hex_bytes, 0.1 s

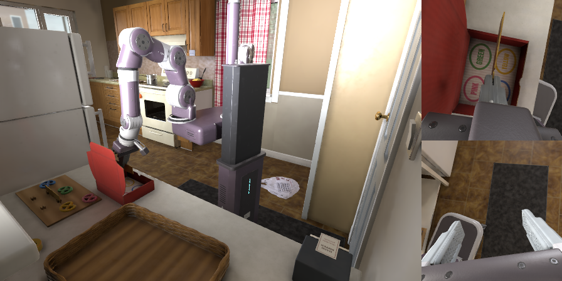R 109 438 1484, -50 85 17, 31 0 95, 94. L -371 430 854, -35 91 23, 58 2 82, 1. Base. Camera 566, 0 36 93, 100 -1 0

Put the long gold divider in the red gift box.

80080080080080080000079380885E7EF7F5803FFF800800800
